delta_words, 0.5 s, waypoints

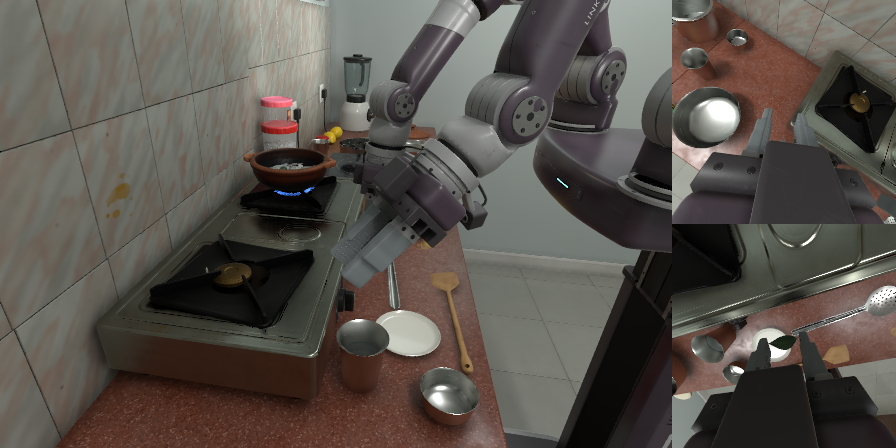R 75 333 667, -10 99 -5, 28 8 96, 43. L 21 231 373, -68 71 -18, -26 -1 97, 34. Base. Camera 511, 1 44 90, 100 -2 0

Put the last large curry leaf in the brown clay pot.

R left 95 up 54 away 168 tipaway 2 tipleft 8 close 1 L right 0
